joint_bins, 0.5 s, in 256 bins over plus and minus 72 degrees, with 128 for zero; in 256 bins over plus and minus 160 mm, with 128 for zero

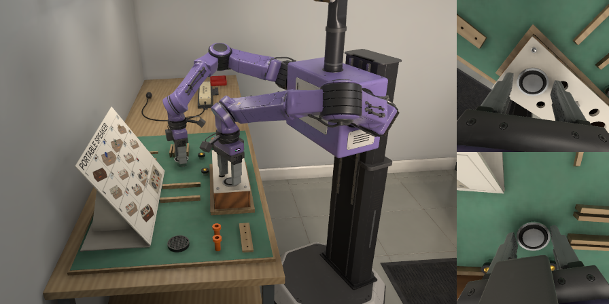R joints 111 43 58 93 -51 -86 74, 543 -225 47, 0 0 -100, -9 -100 0, 56. L joints 122 30 60 103 -40 -87 -82, 477 97 115, 0 0 -100, 18 -98 0, 61. Torso joints 690. Base. Camera 871 1084 732, -33 -83 -45, -92 39 -4

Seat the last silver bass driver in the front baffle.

128 128 128 128 128 128 128 122 128 124 129 112 136 121 121 167 128 128 128 128
